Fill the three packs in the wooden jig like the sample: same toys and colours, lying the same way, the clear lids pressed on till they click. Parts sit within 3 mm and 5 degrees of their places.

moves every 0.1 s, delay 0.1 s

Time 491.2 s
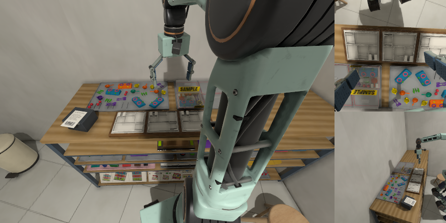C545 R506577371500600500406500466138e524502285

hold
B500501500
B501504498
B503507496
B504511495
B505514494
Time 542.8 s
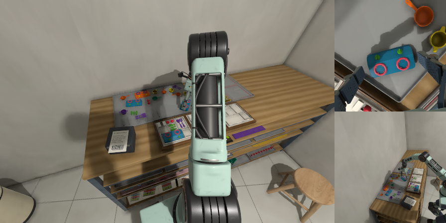C545 R531642416487599504532500595118e526533336

R500504500
hold
hold
R500500500500500500482
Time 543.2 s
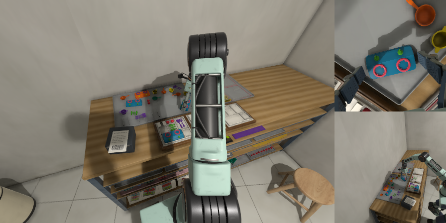C545 R531644416487599504532500595118e526534336

hold
hold
hold
hold
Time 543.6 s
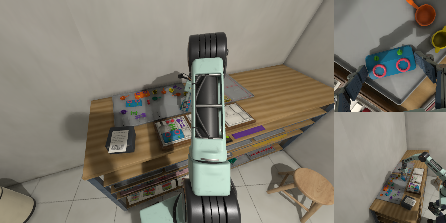C545 R531644416487599504532500595106e526534336

hold
hold
R500500500500500500490
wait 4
R500489500
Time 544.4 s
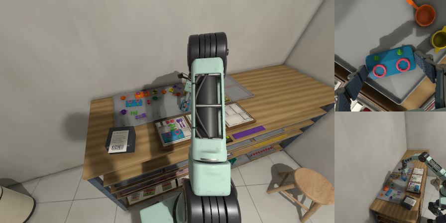C545 R531644416487599504532500595106e526534336

R501478499500498500500
R503474493501489499500
R506480485501479498500
R510485478501471497500
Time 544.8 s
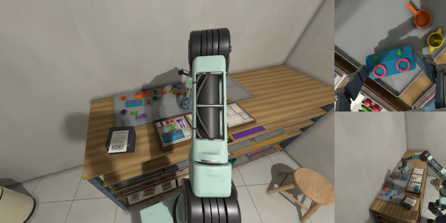C545 R532635414488599504520499598106e527528331

R513492472500467496500
R513497470499464497500
R512499472499464497500
R512500473499464497500
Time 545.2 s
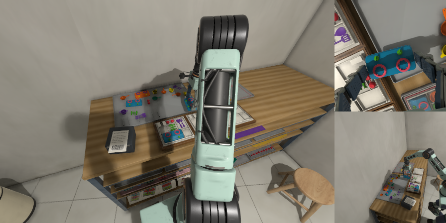C545 R537632402492600500469498595106e530521324

R511500474499465498500
R511500474498464498500
R512500474498464499500
R511500474497464499500
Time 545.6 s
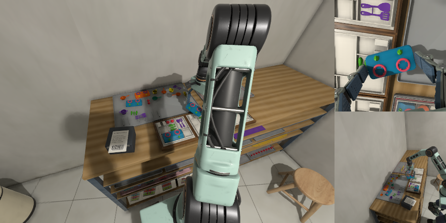C545 R542632392496600496428500570106e533518319

R511500474497464499500
R512500473497464500500
R513500471496464500500
R513501471496466501500
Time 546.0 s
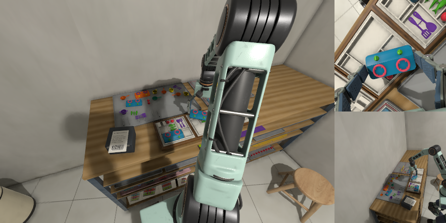C545 R547632380500600492402502520106e536514313

R512502472496468501500
R510504477497475501500e507496489
R506504485498485500500
R503503493498493500500
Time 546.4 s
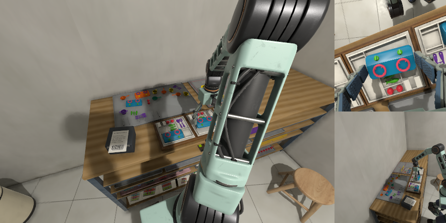C545 R553633367504599488404501471106e539511306

hold
hold
hold
R500507500
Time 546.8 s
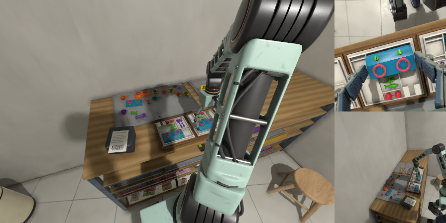C545 R553634366505599487405500467106e539511306

R500513500
R500512500
R500508500
R500506499
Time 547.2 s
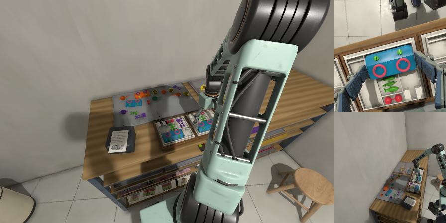C545 R553638366505599487405500467106e539512308

R500504500500501500510
R500502500500501500505
hold
hold
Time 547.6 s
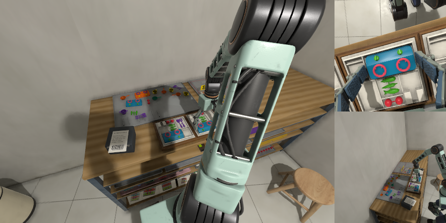C545 R553640366504599487405500468111e540513309

hold
hold
R500490500
R497481501500500500460
R483482505500500500460
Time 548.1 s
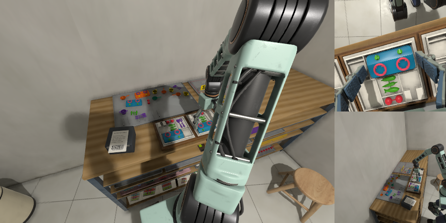C545 R553635366504599487405500468108e539512307

R467488510499501500460
R452493515497502499460
R444498517496503499465
R439500518496503500500
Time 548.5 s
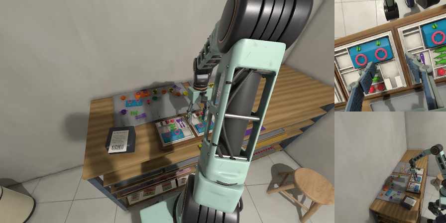C545 R537632371505599484405500470063e534512309

R440500517497504500500
R441500517497504500500
R440501517496504500500
R441501518496503500500
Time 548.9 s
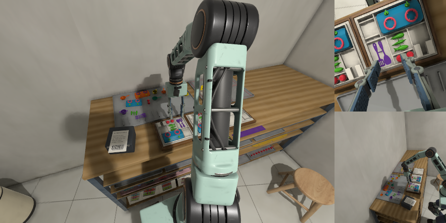C545 R510632378505597478403499476050e526517319

R441500518497503500500
R441500517497504500500
R439501517497504499500
R441501517497503499500
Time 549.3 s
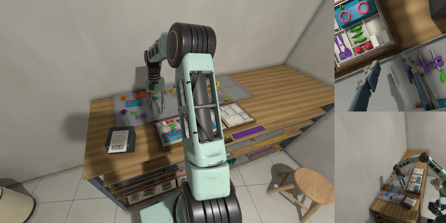C545 R483632386505596472402499481050e514528330

R440501518497503500500
R443502517498503500500
R449504515498503500500
R461507511
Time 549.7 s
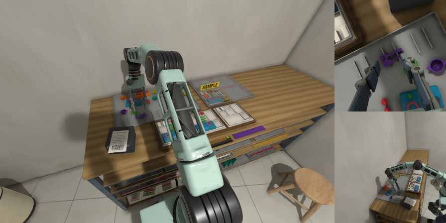C545 R455632394505594467401500487050e495551342

R477510507500501500500
R490506504
R497503502500500501500
hold
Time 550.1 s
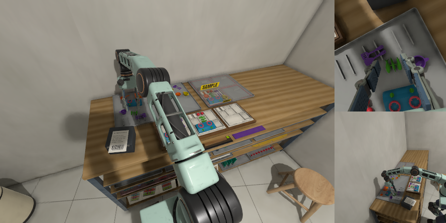C545 R449635396505594466401501487050e490559344

hold
R500507501
R501515502
R501517502
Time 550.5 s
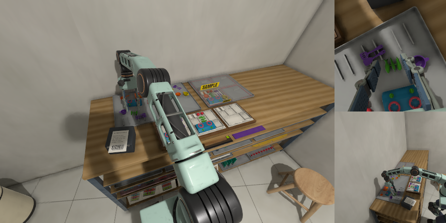C545 R449637396504594466401500487050e490560344

R500513501
R500510500
R500507500
R500504500
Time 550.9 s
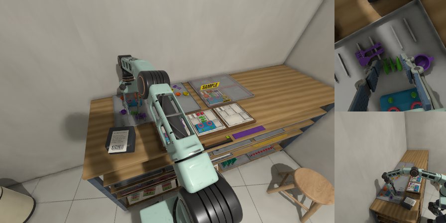C545 R449643396504594466401500487050e490563345

R500503500
hold
R500501500500501500488
hold
